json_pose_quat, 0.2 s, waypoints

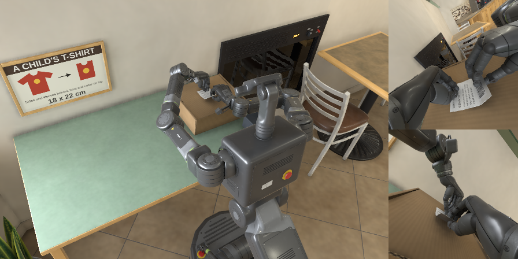R 529 -112 135, 67 -2 -74, 74 -3 67, 3, tips 15 38 124, 21 56 125, 4 56 125, -13 52 122, -28 54 109. L 605 -115 124, -11 -29 -95, -21 94 -26, 0, tips 14 -43 123, 22 -52 126, 4 -50 125, -13 -51 122, -27 -53 109. Base. Camera -487 655 1157, 59 -38 -71, -51 -86 4
{"right": {"position": [0.529, -0.112, 0.135], "rotation": [0.259, 0.671, 0.648, 0.250], "gripper": 0.003, "thumb": [0.015, 0.038, 0.124], "index": [0.021, 0.056, 0.125], "middle": [0.004, 0.056, 0.125], "ring": [-0.013, 0.052, 0.122], "little": [-0.028, 0.054, 0.109]}, "left": {"position": [0.605, -0.115, 0.124], "rotation": [0.068, 0.096, -0.983, 0.141], "gripper": 0.000, "thumb": [0.014, -0.043, 0.123], "index": [0.022, -0.052, 0.126], "middle": [0.004, -0.050, 0.125], "ring": [-0.013, -0.051, 0.122], "little": [-0.027, -0.053, 0.109]}, "base": [0.000, 0.000, 0.000]}

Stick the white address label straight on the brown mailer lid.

{"right": {"position": [0.530, -0.112, 0.135], "thumb": [0.015, 0.039, 0.124], "middle": [0.004, 0.057, 0.125]}, "left": {"position": [0.602, -0.113, 0.125], "rotation": [0.059, 0.097, -0.981, 0.159], "thumb": [0.015, -0.045, 0.122], "index": [0.021, -0.049, 0.125]}, "base": [0.001, 0.000, 0.000]}
